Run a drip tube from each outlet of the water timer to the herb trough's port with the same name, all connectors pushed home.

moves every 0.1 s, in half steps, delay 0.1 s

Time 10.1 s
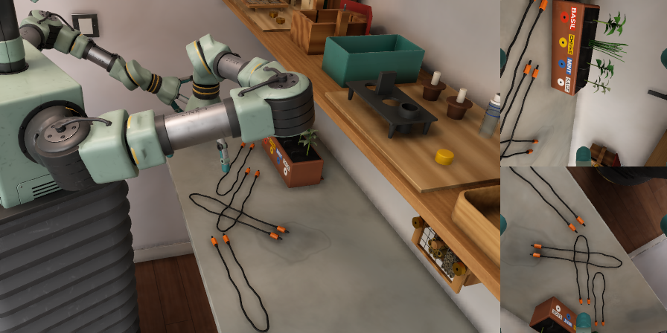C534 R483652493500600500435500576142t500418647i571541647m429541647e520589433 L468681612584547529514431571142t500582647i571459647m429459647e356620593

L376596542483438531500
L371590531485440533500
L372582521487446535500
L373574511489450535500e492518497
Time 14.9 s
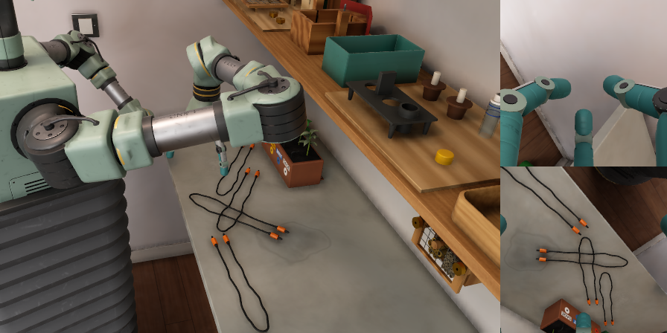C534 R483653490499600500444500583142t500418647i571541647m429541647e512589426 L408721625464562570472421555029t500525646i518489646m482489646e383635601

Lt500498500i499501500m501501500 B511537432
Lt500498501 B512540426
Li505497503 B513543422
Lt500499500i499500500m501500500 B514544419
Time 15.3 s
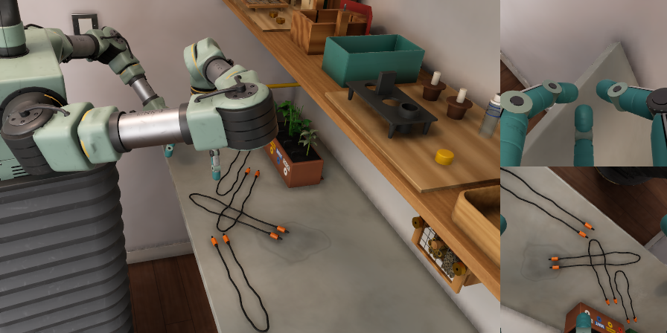C534 R482653487500600500459500591142t500418647i571541647m429541647e501589420 L432721633477562575482421559020t500522646i514492645m486492645e401635612

Lt500487494i483510490m517510490 B514544419
Lt500498500i501499500m499499500 B514543420
Lt500495499i495503498m505503498 B513542423
Lt500505503i509494505m491494505 B512540427
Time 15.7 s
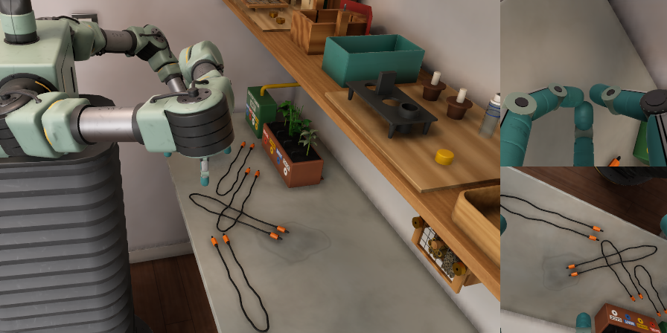C534 R481653482500600500485500599142t500418647i571541647m429541647e479589411 L471721636498562578498422562009t500516644i510495643m490495643e439635625

B511537433
B509532441
B508527450
B506522459
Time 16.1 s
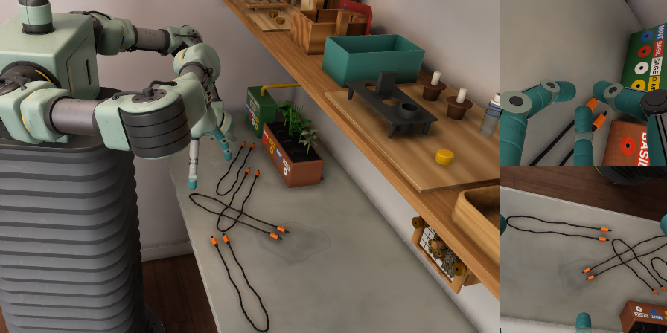C534 R479653480500600500502500600142t500418647i571541647m429541647e467589410 L496721632511562578509422561020t500519646i515491646m485491646e459635627

Li501500500 B504517469
Lm499500500 B502511481
B501505492
hold
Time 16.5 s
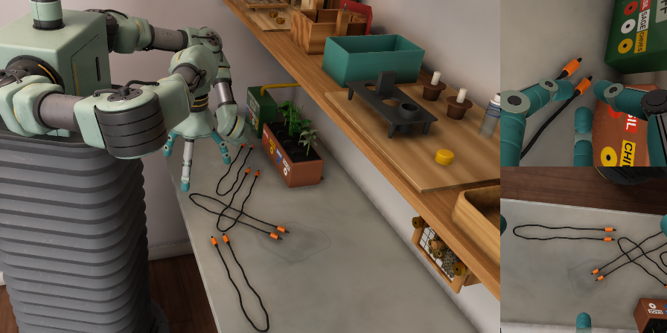C534 R478653478499600500512500599142t500418647i571541647m429541647e459589409 L509721628519562576515421560022t500519646i517490647m484490647e472635627

hold
hold
hold
hold
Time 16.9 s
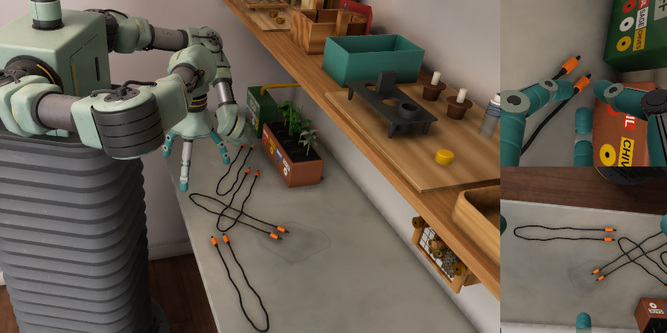C534 R477653477500600500512500599142t500418647i571541647m429541647e459589410 L509721628519562576515421560023t500519646i517490647m483490647e472635627

hold
hold
hold
hold
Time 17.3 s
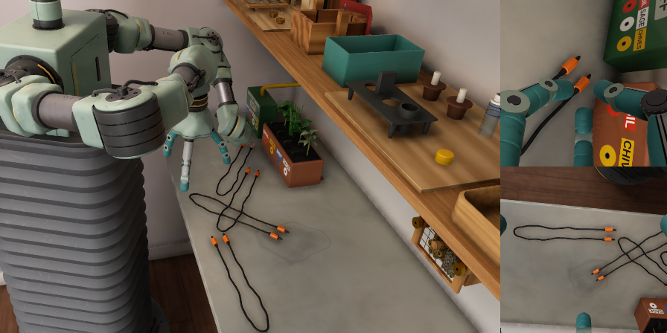C534 R478653478500600500512500599142t500418647i571541647m429541647e459589410 L509721628519562576515421560023t500519646i517490647m483490647e472635627

L507508509
L518520520500502500500
L530536531500504500500
L533544535
L529550533498504500500
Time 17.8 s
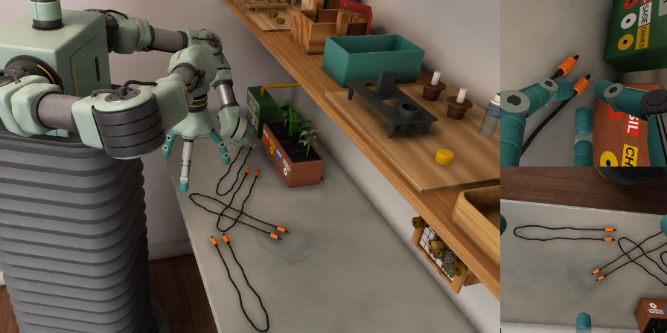C534 R477653478500600500512500599142t500418647i571541647m429541647e459589410 L512724631519562576516421560023t500519646i517490647m483490647e472637626

L522548524
L511542513
L506534504500502498500
hold
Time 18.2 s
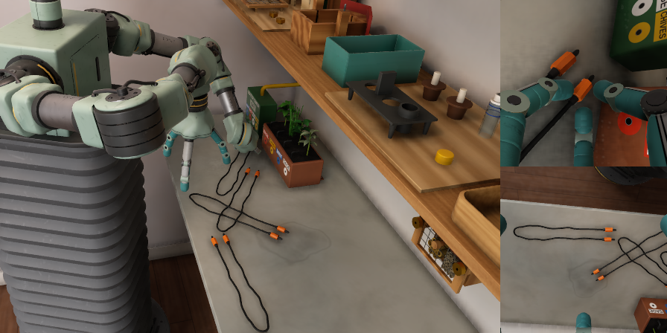C534 R478653478500600500512500599142t500418647i571541647m429541647e459589410 L517734636520562575517422560023t500519646i517490647m483490647e471643623

L498506500i500499500
hold
Li499496501m499498501
hold
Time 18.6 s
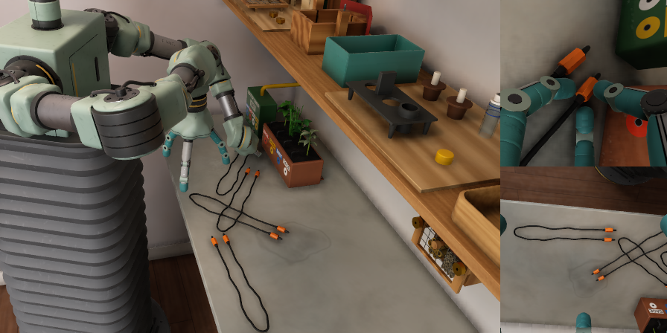C534 R477653477500600500512500599142t500418647i571541647m429541647e459589410 L517736636521562576517422560021t500519646i517493646m483492646e471645622

Li490503501m500498501
Li481508491m508503500
Li480508490m518508492
hold
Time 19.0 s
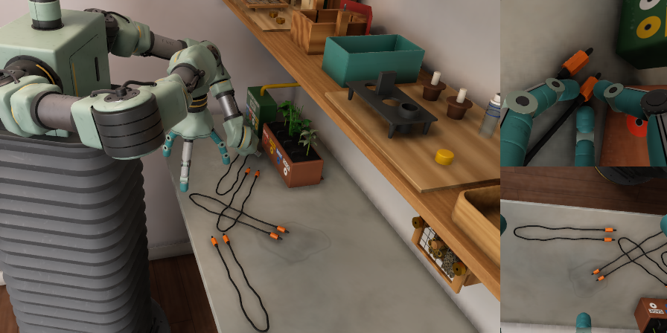C534 R477653477500600500512500599142t500418647i571541647m429541647e459589410 L517736636521562575517422560011t500519646i506499643m486494646e471645622

Li485504489
Li480504486
hold
Li481503487
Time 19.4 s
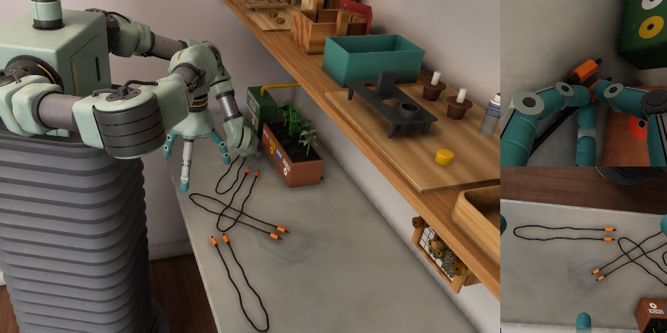C534 R478653478499600500512500599142t500418647i571541647m429541647e459589410 L517737636521562575517422560008t500519646i506502642m488498645e471645622

Li482502488m514501494
hold
hold
L494482500498504500500
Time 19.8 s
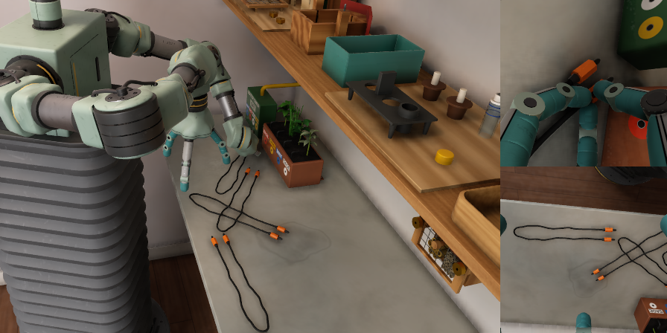C534 R478653478500600500512500599142t500418647i571541647m429541647e459589410 L517737636521562575517422560008t500519646i505502641m488499645e471645622

L490466499496512502500
L486458501490522503500
L482462500486532505500
L482464502483540507500
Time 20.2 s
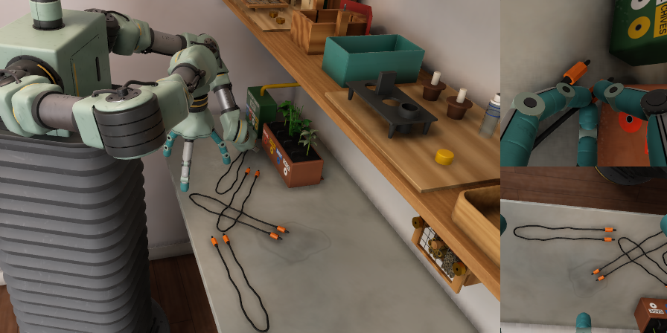C534 R478653478499600500512500599142t500418647i571541647m429541647e459589410 L516732636527565571523424561008t500519646i505502641m488499645e469641627

L482466502483542509500
L484466503485542511500
L484468503485542511500
L482468502485542511500
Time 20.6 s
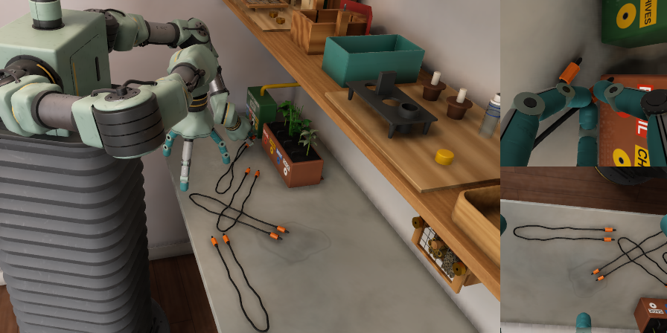C534 R477653478500600500512500599142t500418647i571541647m429541647e459589410 L513726637540575553545433559008t500519646i505502641m488499645e458631642

L482468500487542511500e437464553
L480470498489542513500
L478474496489544513500
L479478492491544511500
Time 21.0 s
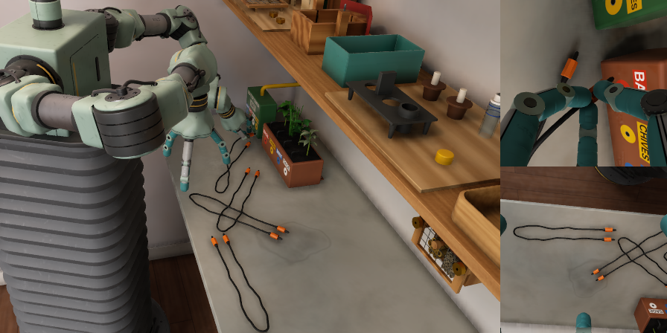C534 R477653478500600500512500599142t500418647i571541647m429541647e459589410 L511722636545581538562441551008t500519646i505502641m488499645e450626649

L481482490493544509500
L487484487498544504500
L495486488500542496500
L503496490507530483500
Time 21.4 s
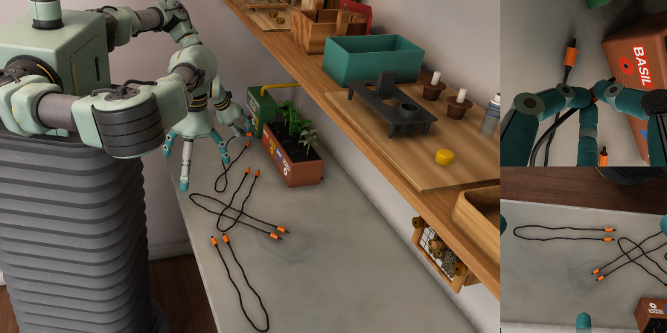C534 R478653478500600500512500599142t500418647i571541647m429541647e459589410 L508719634551584521577445532008t500519646i504501641m487499645e439621655

L510508495510518471500
L520522498511508467500
L526532500509504469500
L530536502506502480500
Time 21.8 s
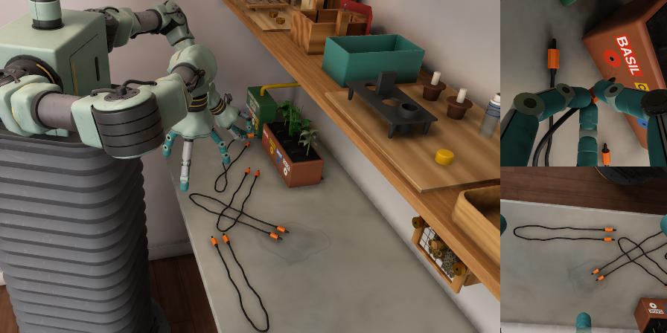C534 R477653478500600500512500599142t500418647i571541647m429541647e459589410 L512722634566572521569431522008t500519646i504501641m487499645e440627654

L528534504
L520520504
L508508501
hold
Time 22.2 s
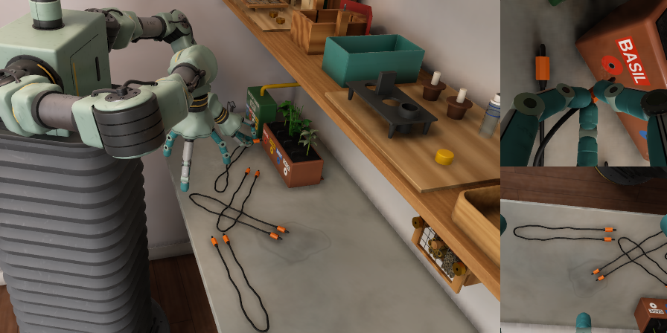C534 R478653478499600500512500599142t500418647i571541647m429541647e459589410 L516727634569569521566428521008t500519646i504501641m487499645e443631652

hold
L498496500500498500500
L506498502497488510500
L514498503495480518500
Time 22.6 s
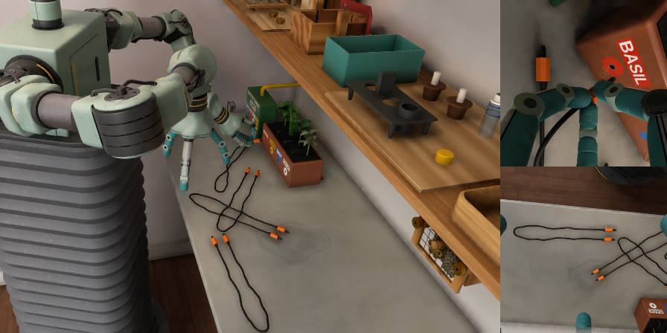C534 R477653478500600500512500599142t500418647i571541647m429541647e459589410 L516727635568570522566428521008t500519646i504501641m487499645e444631652

L518498503495480518500
L518498505
hold
hold
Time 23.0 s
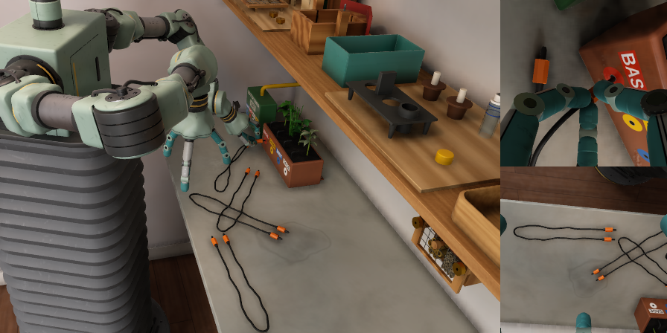C534 R478653478499600500512500599142t500418647i571541647m429541647e459589410 L520728636560576526570435530008t500519646i504501641m487499645e448629650

hold
hold
hold
hold
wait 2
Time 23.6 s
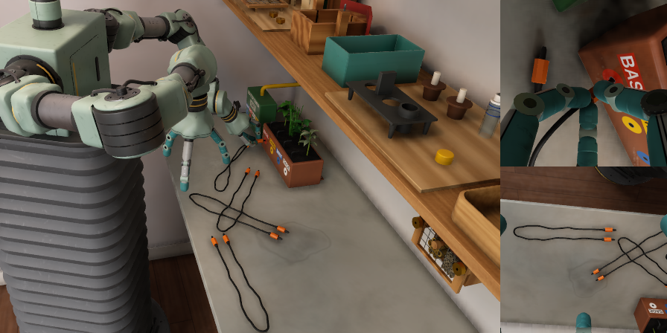C534 R478653478500600500512500599142t500418647i571541647m429541647e459589410 L520728636560576526570435530008t500519646i504501641m487498645e448629649

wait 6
L504492498502500496500
L510490499503500490500
L514488499503500486500
L518490501505500484500
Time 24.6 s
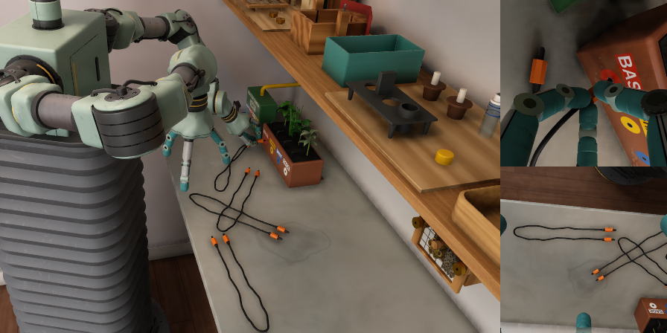C534 R477653478500600500512500599142t500418647i571541647m429541647e459589410 L520727636561575527568433530008t500519646i504500641m487498645e448630649

L522490504505500484500
L520492504505500482500
L518492505508500475500
L515496507511500465500
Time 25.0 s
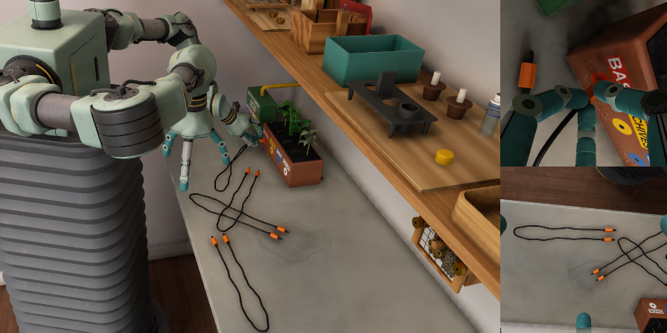C534 R477652478500600500512500599142t500418647i571541647m429541647e459589410 L522727636567569528563427528009t500519646i504498642m487495645e448632649

L514500505514500457500e506550480
L516502505514500455500m515506493
L520498504511500463500m515507493
L522492506508500477500
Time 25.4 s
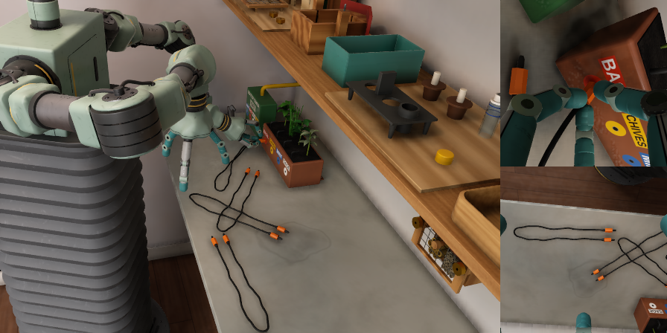C534 R477652477500600500512500599142t500418647i571541647m429541647e459589410 L523727637580551532546414523010t500519646i505498642m487494646e447639647

L522488506505498486500m515506493
hold
hold
hold
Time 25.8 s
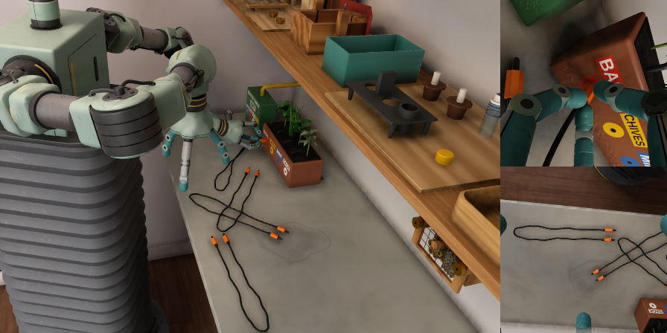C534 R477652478500600500512500599142t500418647i571541647m429541647e459589410 L523727637584543534538410520010t500519646i505497642m487493646e448643645

L518494503
L510500503
L500506498
L490508495500500496500
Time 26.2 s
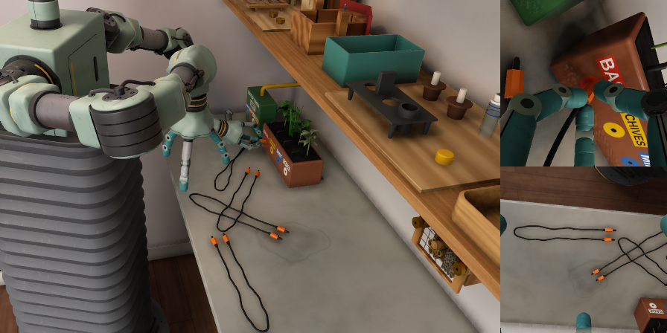C534 R477653477500600500512500599142t500418647i571541647m429541647e459589410 L523728637584542534538409520010t500519646i505499642m487495645e448643645

L488506495
hold
hold
hold
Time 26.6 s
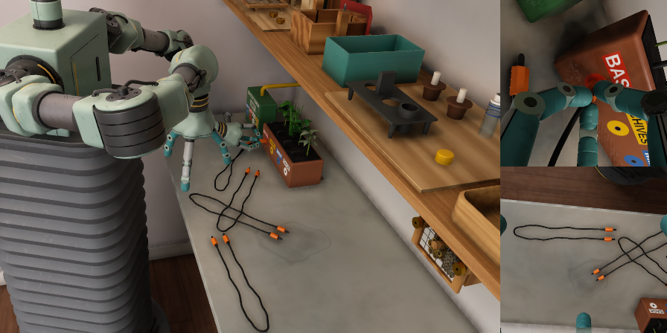C534 R478653478499600500512500599142t500418647i571541647m429541647e459589410 L522729636585541534536409520009t500519646i505503641m487499645e447645645

L494498498
Li503492502m495493502
Li517485507m494492502
Li519483507m493491501
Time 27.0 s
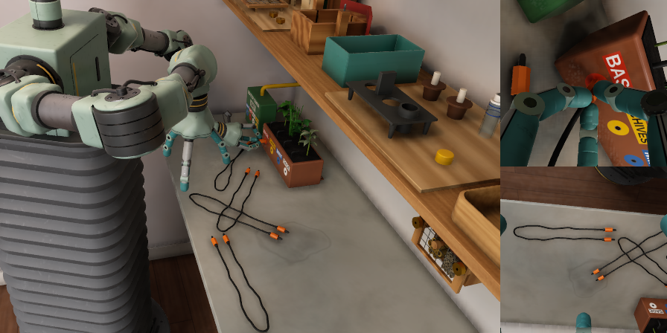C534 R477653478500600500512500599142t500418647i571541647m429541647e459589410 L522729636585541534536409520010t500519646i505501641m485497646e447645645

Li515488505m498494500
L498494498i502498501m501498500
L490480495i497503499
L479466492500498500500
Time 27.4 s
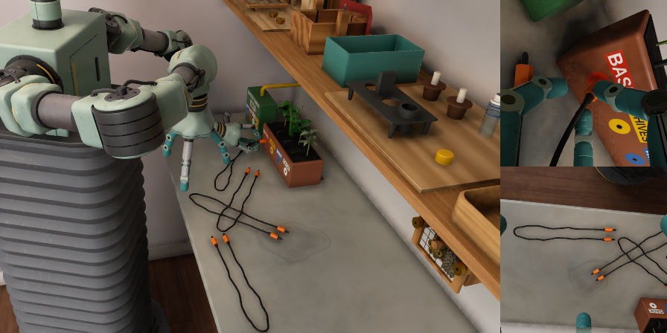C534 R478653478500600500512500599142t500418647i571541647m429541647e459589410 L521729636584541534537409520026t500519646i519488647m482490647e447645645

L465458485500494502500i497502499
L459460481500486504500
L464472479497474508500
L471486482497466510500
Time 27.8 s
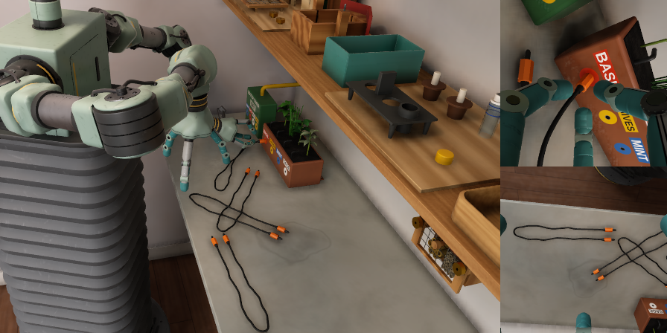C534 R477653478500600500512500599142t500418647i571541647m429541647e459589410 L516723634582543538537410522023t500519646i517490647m483490647e444642648

L479494484495460512500
L481498484495458514500e530518474
L481500486493458513500
L481502484491458513500
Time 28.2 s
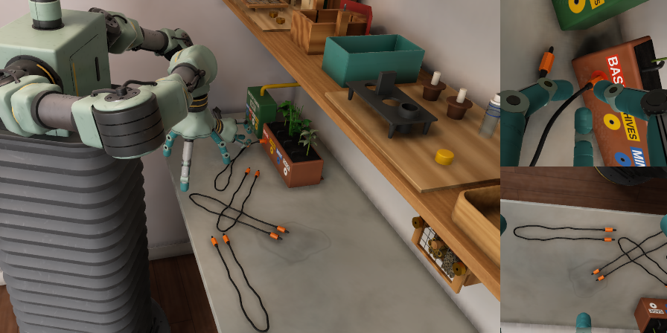C534 R478653478499600500512500599142t500418647i571541647m429541647e459589410 L512722632567550555537413534023t500519646i517490646m483490647e446644645

L481504486491458511500
L481506486491458511500
L481506488491458511500
L485506489489460509500
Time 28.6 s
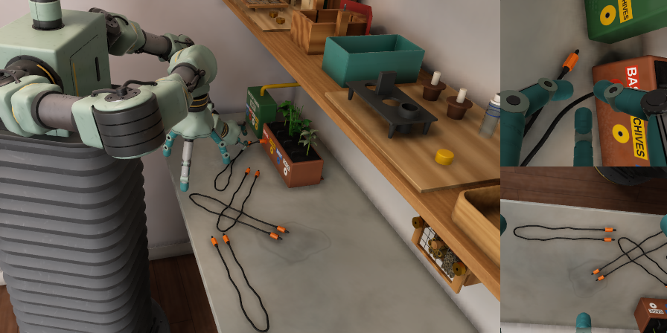C534 R477653478500600500512500599142t500418647i571541647m429541647e459589410 L508724630547558566532418548023t500519646i517490646m483490647e451648641

L489504491492472505500
hold
hold
L498496498
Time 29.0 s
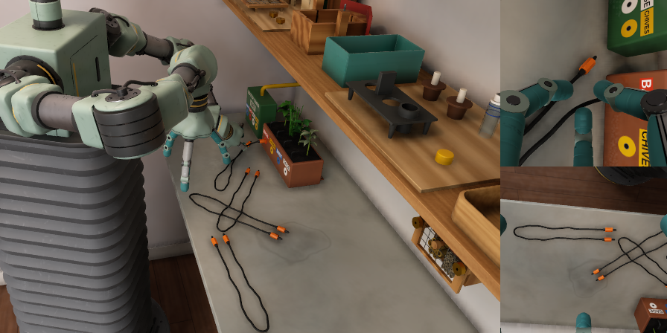C534 R478653478500600500512500599142t500418647i571541647m429541647e459589410 L506725629535562570527422556023t500519646i517490646m483490647e453650638

hold
L500498502
L510506519
L521516540
L529530557502500500500
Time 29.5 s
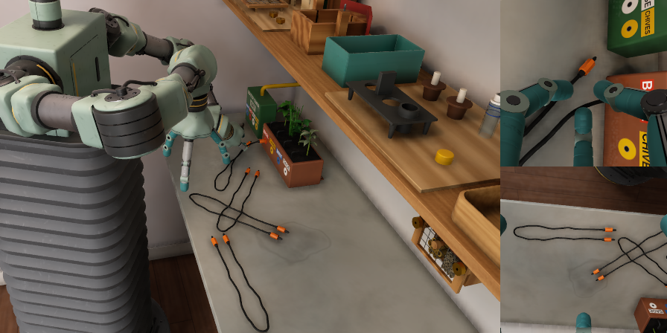C534 R477653478500600500512500599142t500418647i571541647m429541647e459589410 L507726631535562570527422556023t500519646i517490646m483490647e453650638

L531542561
L524546546
L514542527500502500500m499501500
L503528510
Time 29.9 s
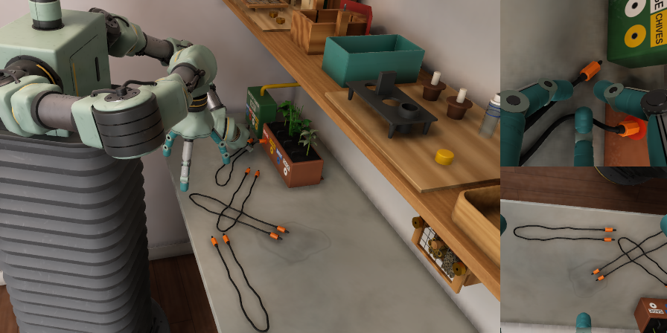C534 R477653478500600500512500599142t500418647i571541647m429541647e459589410 L513733640535562571527421555022t500519646i517490646m484492646e454651637

L498516506
Lm498494503
Lm498492503
Li501497501m498490503
